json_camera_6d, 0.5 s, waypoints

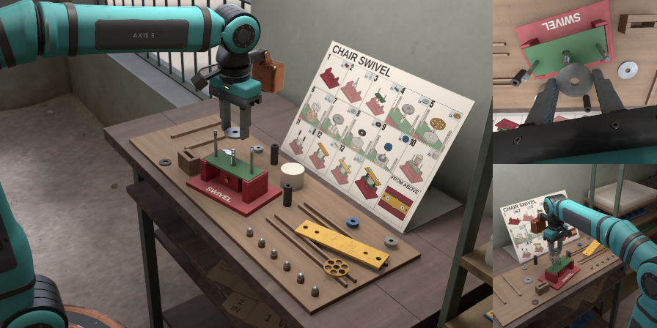R -24 -76 1282, 0 85 53, -72 -37 59, 45. Camera 757, 0 -86 -52
{"arm": {"position": [-0.024, -0.076, 1.282], "rotation": [-0.693, 0.380, -0.613, -0.721, -0.366, 0.588], "gripper": 0.045}}

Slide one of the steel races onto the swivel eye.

{"arm": {"position": [-0.028, -0.049, 1.278], "rotation": [-0.788, 0.321, -0.526, -0.616, -0.412, 0.672], "gripper": 0.035}}
